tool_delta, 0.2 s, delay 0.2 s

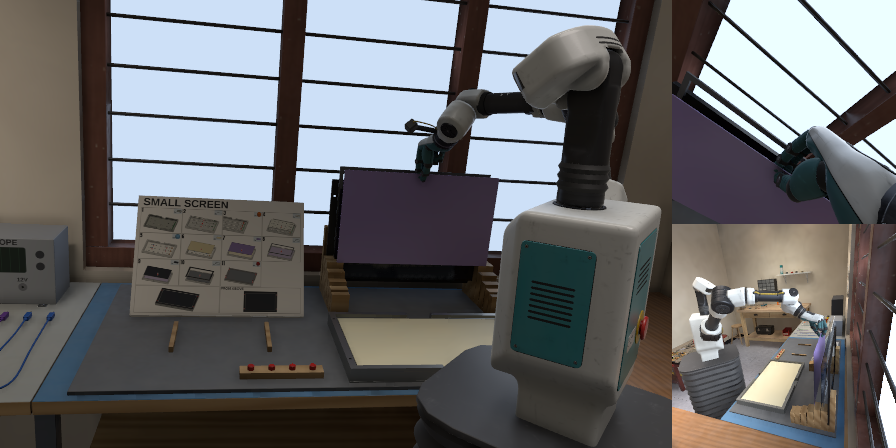R 253 244 1543, -3 96 27, -16 -27 95, 0, tips 15 40 124, 24 51 125, 5 52 124, -9 41 57, -21 41 52. Base. Camera 1433, 2 25 97, 100 -8 0

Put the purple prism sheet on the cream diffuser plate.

R504436469525501499501t501512496i498493497m500495497r499503498l500501498 B500500500
